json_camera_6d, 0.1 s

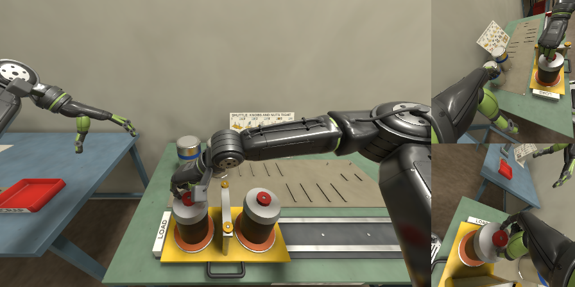R -79 159 426, 0 82 58, -94 -19 27, 29, tips 10 17 125, 22 76 126, 6 45 69, -10 41 62, -21 40 55. L -331 -2 446, 15 91 39, -77 36 -53, 96, tips 15 24 116, 21 -118 116, 4 -119 118, -13 -119 114, -28 -116 94. Base. Head 0 34. Camera 621, 0 -82 -57
{"right": {"position": [-0.079, 0.159, 0.426], "rotation": [-0.335, 0.547, -0.768, -0.942, -0.191, 0.274], "gripper": 0.029, "thumb": [0.010, 0.017, 0.125], "index": [0.022, 0.076, 0.126], "middle": [0.006, 0.045, 0.069], "ring": [-0.010, 0.041, 0.062], "little": [-0.021, 0.040, 0.055]}, "left": {"position": [-0.331, -0.002, 0.446], "rotation": [0.622, 0.225, -0.750, -0.769, 0.356, -0.532], "gripper": 0.096, "thumb": [0.015, 0.024, 0.116], "index": [0.021, -0.118, 0.116], "middle": [0.004, -0.119, 0.118], "ring": [-0.013, -0.119, 0.114], "little": [-0.028, -0.116, 0.094]}, "base": [0.000, 0.000, 0.000], "head": [0.001, 0.600]}

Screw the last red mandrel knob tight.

{"right": {"position": [-0.079, 0.158, 0.426], "rotation": [-0.335, 0.547, -0.768, -0.942, -0.191, 0.275], "gripper": 0.016, "thumb": [-0.006, 0.027, 0.125], "index": [0.036, 0.067, 0.126], "middle": [0.006, 0.045, 0.068], "ring": [-0.010, 0.041, 0.062], "little": [-0.021, 0.040, 0.055]}, "left": {"position": [-0.330, -0.002, 0.446], "rotation": [0.623, 0.225, -0.750, -0.769, 0.355, -0.532], "gripper": 0.096, "thumb": [0.014, 0.024, 0.116], "index": [0.021, -0.118, 0.116], "middle": [0.004, -0.120, 0.117], "ring": [-0.013, -0.119, 0.114], "little": [-0.028, -0.116, 0.094]}, "base": [0.000, 0.000, 0.000], "head": [0.003, 0.600]}
